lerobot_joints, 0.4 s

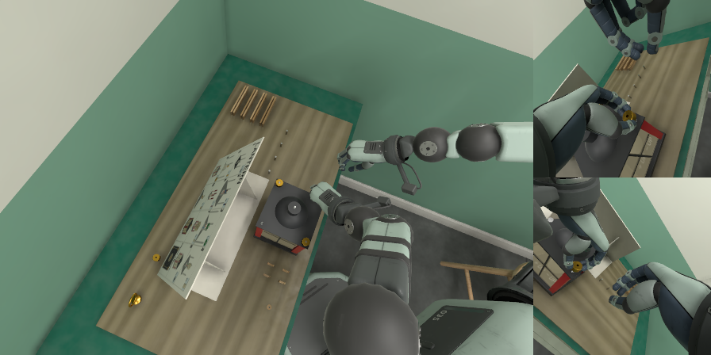R joints 150 28 31 118 15 -6 -42, 494 -100 272, 6 5 -100, 77 64 8, 8, tips 12 29 104, 19 50 105, 5 50 105, -8 34 55. L joints 138 0 53 117 48 9 32, 465 -19 210, 2 -19 -98, -99 -10 0, 15, tips 13 -25 104, 19 -53 105, 6 -53 105, -8 -36 47. Torso joints 726. Base. Camera 388 274 880, 28 -27 -92, -53 -85 8
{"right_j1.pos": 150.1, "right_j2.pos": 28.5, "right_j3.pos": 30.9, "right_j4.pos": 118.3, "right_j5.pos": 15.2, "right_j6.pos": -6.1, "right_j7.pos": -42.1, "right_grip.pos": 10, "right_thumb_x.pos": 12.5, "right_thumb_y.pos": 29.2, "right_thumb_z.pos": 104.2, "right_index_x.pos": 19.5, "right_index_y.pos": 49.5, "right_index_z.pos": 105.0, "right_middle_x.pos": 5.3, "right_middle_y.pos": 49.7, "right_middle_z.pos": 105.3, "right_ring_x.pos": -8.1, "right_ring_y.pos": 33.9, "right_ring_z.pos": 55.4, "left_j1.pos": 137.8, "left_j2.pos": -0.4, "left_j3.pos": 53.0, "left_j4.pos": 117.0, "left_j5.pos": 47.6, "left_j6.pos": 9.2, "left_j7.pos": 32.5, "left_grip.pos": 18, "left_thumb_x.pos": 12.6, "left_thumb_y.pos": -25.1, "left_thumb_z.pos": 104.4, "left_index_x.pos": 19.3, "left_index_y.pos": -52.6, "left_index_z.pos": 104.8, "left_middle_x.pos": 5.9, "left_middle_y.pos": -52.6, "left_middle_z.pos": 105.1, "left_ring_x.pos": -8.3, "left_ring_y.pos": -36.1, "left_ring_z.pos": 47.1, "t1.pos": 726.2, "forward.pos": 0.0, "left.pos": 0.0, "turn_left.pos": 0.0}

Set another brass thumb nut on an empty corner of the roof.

{"right_j1.pos": 150.1, "right_j2.pos": 28.5, "right_j3.pos": 30.9, "right_j4.pos": 118.3, "right_j5.pos": 15.2, "right_j6.pos": -6.1, "right_j7.pos": -42.1, "right_grip.pos": 10, "right_thumb_x.pos": 12.7, "right_thumb_y.pos": 29.2, "right_thumb_z.pos": 104.0, "right_index_x.pos": 19.4, "right_index_y.pos": 49.6, "right_index_z.pos": 105.0, "right_middle_x.pos": 5.5, "right_middle_y.pos": 49.9, "right_middle_z.pos": 105.7, "right_ring_x.pos": -8.1, "right_ring_y.pos": 34.0, "right_ring_z.pos": 55.3, "left_j1.pos": 137.3, "left_j2.pos": -1.5, "left_j3.pos": 52.6, "left_j4.pos": 116.7, "left_j5.pos": 47.9, "left_j6.pos": 10.1, "left_j7.pos": 32.9, "left_grip.pos": 0, "left_thumb_x.pos": 14.6, "left_thumb_y.pos": -39.2, "left_thumb_z.pos": 100.3, "left_index_x.pos": 18.6, "left_index_y.pos": -45.5, "left_index_z.pos": 102.8, "left_middle_x.pos": 5.0, "left_middle_y.pos": -46.0, "left_middle_z.pos": 102.6, "left_ring_x.pos": -8.3, "left_ring_y.pos": -35.7, "left_ring_z.pos": 47.1, "t1.pos": 726.2, "forward.pos": 0.0, "left.pos": 0.1, "turn_left.pos": 0.0}
